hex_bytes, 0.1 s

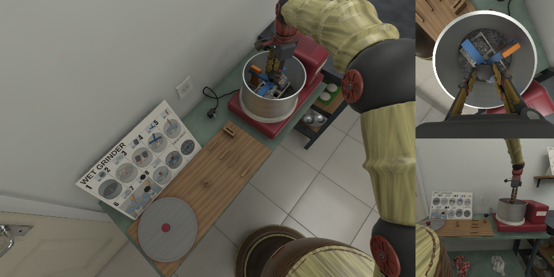R 193 713 575, 0 100 0, -24 0 97, 41. Base. Camera 951, -9 91 40, 100 10 0

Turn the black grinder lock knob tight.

7FF8068007F77FDA96BE7800800800
